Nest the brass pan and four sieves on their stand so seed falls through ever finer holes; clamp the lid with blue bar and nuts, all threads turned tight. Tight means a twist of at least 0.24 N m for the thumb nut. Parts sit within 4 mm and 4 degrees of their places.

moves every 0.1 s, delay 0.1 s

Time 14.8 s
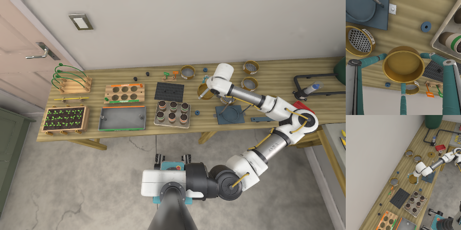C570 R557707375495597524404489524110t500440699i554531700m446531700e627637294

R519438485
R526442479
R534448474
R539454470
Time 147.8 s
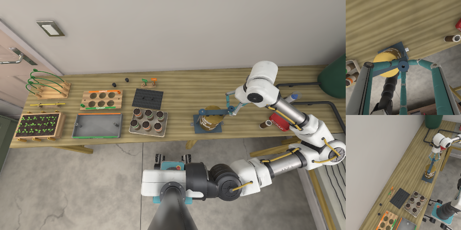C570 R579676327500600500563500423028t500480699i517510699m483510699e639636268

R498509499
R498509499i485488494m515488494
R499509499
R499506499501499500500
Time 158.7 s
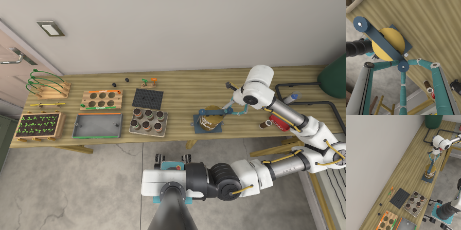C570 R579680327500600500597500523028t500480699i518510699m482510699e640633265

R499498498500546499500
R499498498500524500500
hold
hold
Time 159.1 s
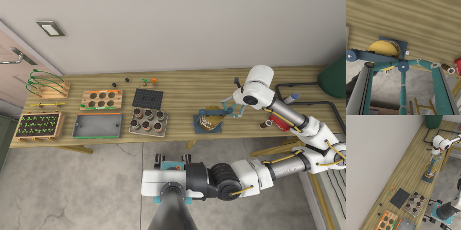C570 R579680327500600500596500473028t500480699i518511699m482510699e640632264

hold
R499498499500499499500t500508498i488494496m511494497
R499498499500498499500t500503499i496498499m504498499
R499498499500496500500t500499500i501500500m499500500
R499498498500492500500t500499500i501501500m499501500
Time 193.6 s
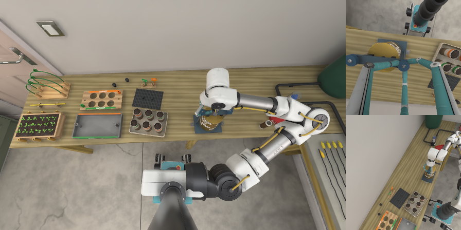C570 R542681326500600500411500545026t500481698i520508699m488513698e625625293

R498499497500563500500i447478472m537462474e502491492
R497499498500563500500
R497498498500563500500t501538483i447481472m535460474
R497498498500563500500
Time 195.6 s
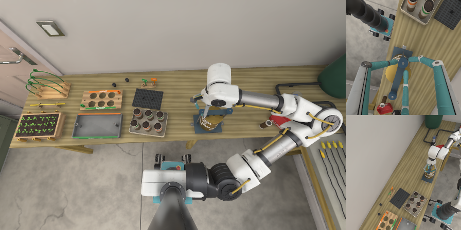C570 R541672326501600501519499598044t500472699i528510699m482518698e623615290

R500444498t500483501i513511501m482506501e494479492
R500458498t500485501i514510500m484507501e496485494
R499476499t500488500i511508499m487506500e499494497
Ri506505500e501499498
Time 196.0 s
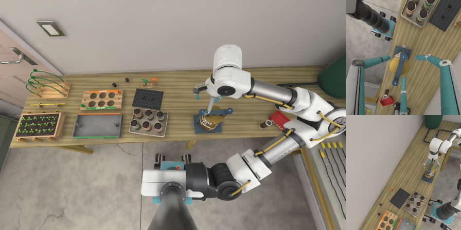C570 R541655326500600501519499598090t500448700i545525700m457526700e620608289

Ri502502500
Rm499500500
hold
hold
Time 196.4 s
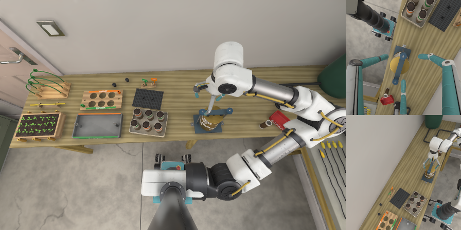C570 R541654326500600500519499598100t500444699i549528700m451528699e620607288

hold
hold
hold
hold
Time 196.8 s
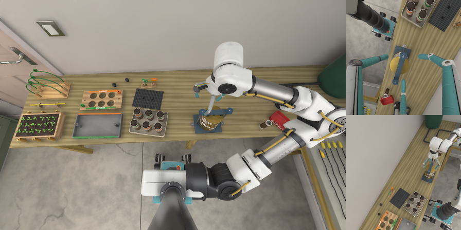C570 R541654326500600500519499598100t500444699i549528700m451528699e620607288

hold
hold
hold
hold
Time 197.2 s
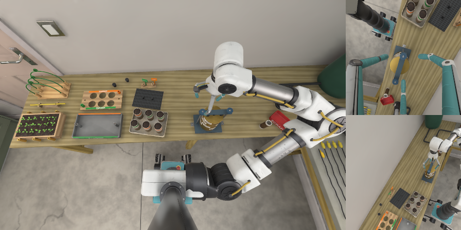C570 R541654326500600500519499598100t500444699i549528700m451528699e620607288

done
